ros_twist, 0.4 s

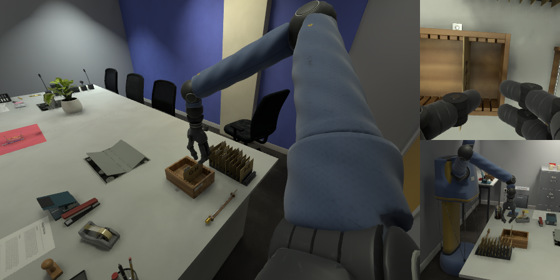R 669 -524 953, -4 -1 -100, -99 -9 5, 20, tips 0 -22 176, 15 20 178, -15 20 178. Base. Head -44 31. Camera 120 -70 1490, 61 -60 -52, -70 -72 0

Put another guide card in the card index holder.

twist: {linear: {x: -0.119, y: -0.197, z: 0.000}, angular: {x: 0.00, y: -0.03, z: 0.00}}
gripper: {position: 0.021}
thumb: {thumb_x: 0.000, thumb_y: 0.002, thumb_z: 0.002}
index: {index_x: 0.000, index_y: 0.000, index_z: 0.000}
middle: {middle_x: 0.000, middle_y: 0.000, middle_z: 0.000}
cmd_vel: {linear: {x: 0.000, y: 0.000}, angular: {z: 0.003}}
head: {pan: 0.00, tilt: 0.00}
